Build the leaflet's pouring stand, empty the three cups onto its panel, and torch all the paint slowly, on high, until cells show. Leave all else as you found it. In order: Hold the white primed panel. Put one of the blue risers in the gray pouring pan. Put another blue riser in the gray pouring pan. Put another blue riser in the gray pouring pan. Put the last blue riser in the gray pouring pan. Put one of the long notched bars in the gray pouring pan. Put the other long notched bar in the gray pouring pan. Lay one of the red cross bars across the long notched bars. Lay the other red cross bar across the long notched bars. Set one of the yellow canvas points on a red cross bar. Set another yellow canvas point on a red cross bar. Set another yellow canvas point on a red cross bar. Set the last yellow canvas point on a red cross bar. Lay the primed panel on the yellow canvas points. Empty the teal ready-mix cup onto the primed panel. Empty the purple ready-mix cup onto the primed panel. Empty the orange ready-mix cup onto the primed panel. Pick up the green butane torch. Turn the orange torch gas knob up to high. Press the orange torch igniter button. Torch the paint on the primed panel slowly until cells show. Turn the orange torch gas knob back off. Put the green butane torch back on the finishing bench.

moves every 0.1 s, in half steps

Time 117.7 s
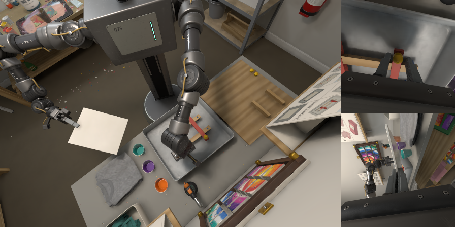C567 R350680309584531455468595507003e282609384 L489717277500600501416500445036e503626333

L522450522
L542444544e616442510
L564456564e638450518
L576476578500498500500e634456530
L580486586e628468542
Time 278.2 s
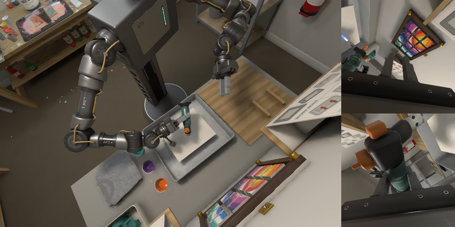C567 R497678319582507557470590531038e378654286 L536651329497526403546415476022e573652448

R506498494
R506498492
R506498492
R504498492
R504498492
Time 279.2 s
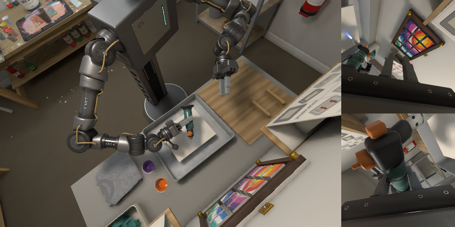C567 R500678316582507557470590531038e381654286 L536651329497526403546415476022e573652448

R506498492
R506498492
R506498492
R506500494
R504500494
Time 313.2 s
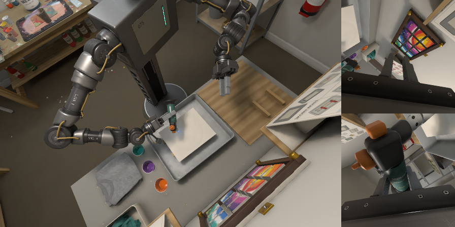C567 R479678324582507557470590531038e363642289 L536651329497526403546415476022e573652448

R494498510
R494500508
R494500508
R494498510
R494498510
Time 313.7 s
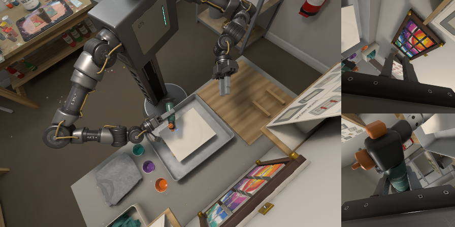C567 R478679326582507557470590531038e362642289 L536651329497526403546415476022e573652448

R494498508
R494500508
R494500508
R494500508
R494498508
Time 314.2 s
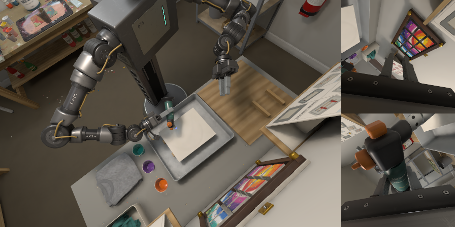C567 R476678328582507557470590531038e361641289 L536651329497526403546415476022e573652448

R494498510
R494498510
R494498508
R494500508
R494500510
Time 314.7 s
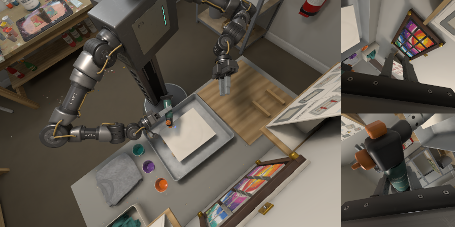C567 R475678330582507557470590531038e360640289 L536651329497526403546415476022e573652448

R494500510
R494498510
R494498508
R494498508
R494500508
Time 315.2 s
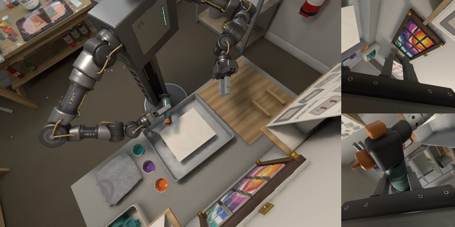C567 R473678333582507557470590531038e360639290 L536651329497526403546415476022e573652448

R494500508
R494498508
R494498510
R494500510
R494500508
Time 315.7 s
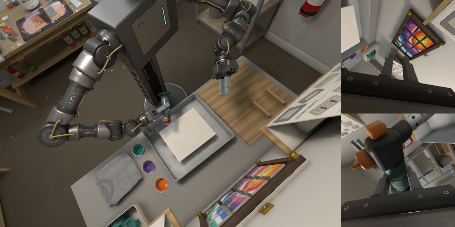C567 R472678335582507557470590531038e359638290 L536651329497526403546415476022e573652448

R494498508
R494498508
R494498510
R494500510
R494500508
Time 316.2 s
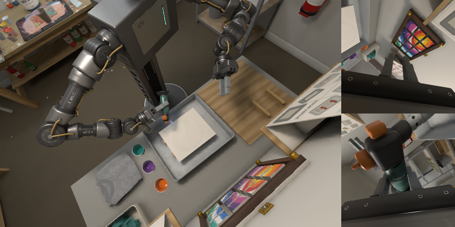C567 R470678337582507557470590531038e358637290 L536651329497526403546415476022e573652448

R494500508
R494498508
R494498510
R494500508
R488500504
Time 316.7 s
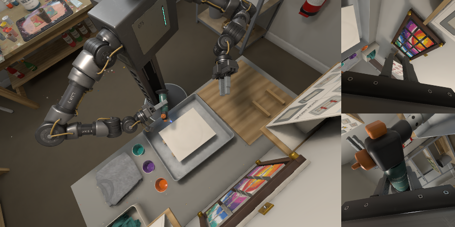C567 R468678339582507557470590531038e357637290 L536651329497526403546415476022e573652448

R484498498
R488498498
hold
hold
hold
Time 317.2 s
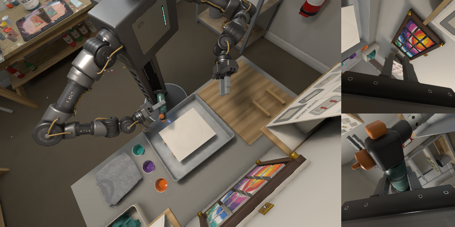C567 R466678339582507557470590531038e356635290 L536651329497526403546415476022e573652448

R500498488
R498498478
R500500478
R504500486
R506500492
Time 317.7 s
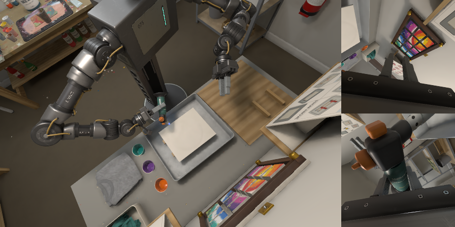C567 R466678335582507557470590531038e357633290 L536651329497526403546415476022e573652448

R506498494
R506498494
R506500492
R506500492
R506498492
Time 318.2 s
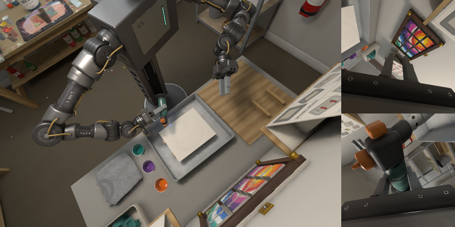C567 R468678333582507557470590531038e357634290 L536651329497526403546415476022e573652448

R506498492
R506498492
R506498494
R506500494
R506500492
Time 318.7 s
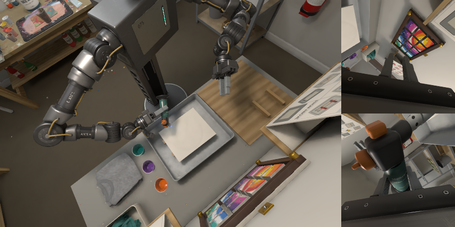C567 R469678331582507557470590531038e358635290 L536651329497526403546415476022e573652448

R506500492
R506498492
R506498492
R506498492
R506500494
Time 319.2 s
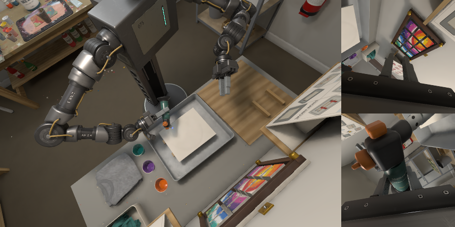C567 R471678329582507557470590531038e359636290 L536651329497526403546415476022e573652448

R506500494
R506500492
R506498492
R506498492
R506498492
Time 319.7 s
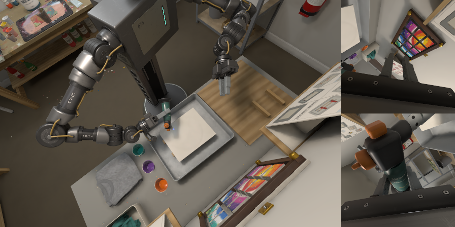C567 R473678326582507557470590531038e359637289 L536651329497526403546415476022e573652448

R506498492
R504498492
R504500494
R506500494
R506500494
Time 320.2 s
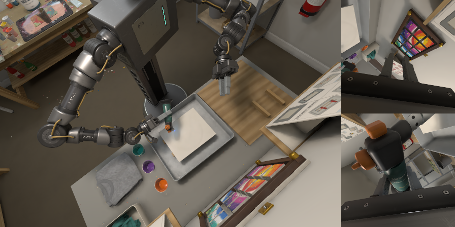C567 R474678324582507557470590531038e360638289 L536651329497526403546415476022e573652448

R506498492
R506498492
R506498492
R506500492
R506500492
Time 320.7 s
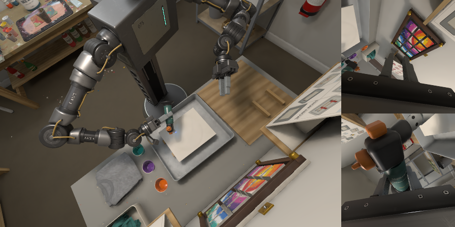C567 R476678322582507557470590531038e361639289 L536651329497526403546415476022e573652448

R506498492
R506498492
R506498492
R506500492
R506498494
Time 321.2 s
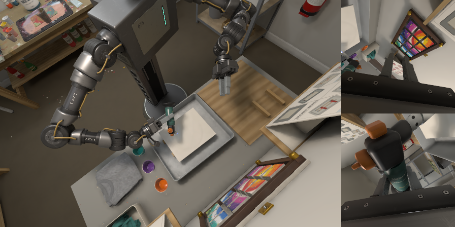C567 R477678320582507557470590531038e362641289 L536651329497526403546415476022e573652448

R506498494
R506498492
R504500492
R504500492
R506500492
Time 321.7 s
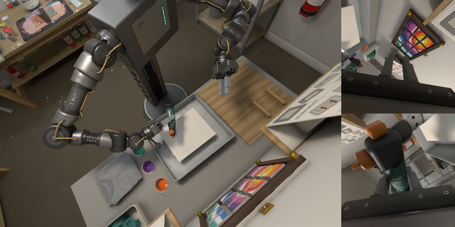C567 R479678318582507557470590531038e363641288 L536651329497526403546415476022e573652448

R506498494
R506498494
R506498492
R506500492
R506500492
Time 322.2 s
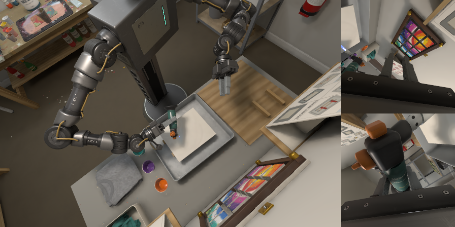C567 R480678316582507557470590531038e364643288 L536651329497526403546415476022e573652448

hold
hold
hold
R504498494
R508498488
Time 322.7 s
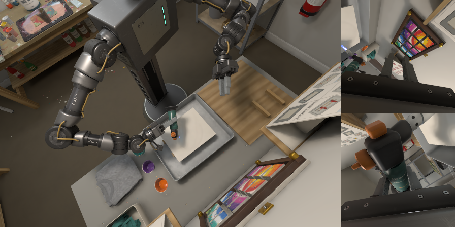C567 R481678315582507557470590531038e365643288 L536651329497526403546415476022e573652448

R510498488
R508500490
R506500492
R506498492
R506498492
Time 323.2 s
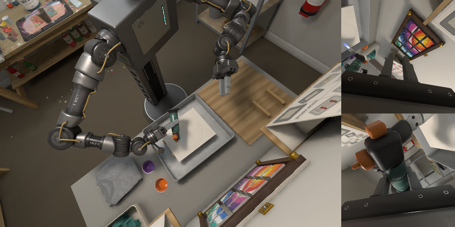C567 R483678312582507557470590531038e367645287 L536651329497526403546415476022e573652448

R506498492
R506500494
R506500494
R506498494
R506498492
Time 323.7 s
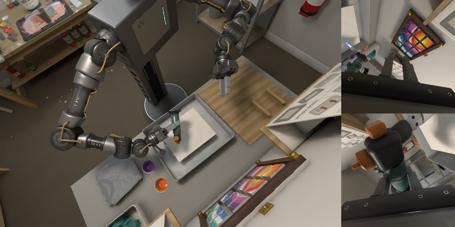C567 R485678310582507557470590531038e368646287 L536651329497526403546415476022e573652448

R506498492
R506498492
R506498492
R504500492
R504500492
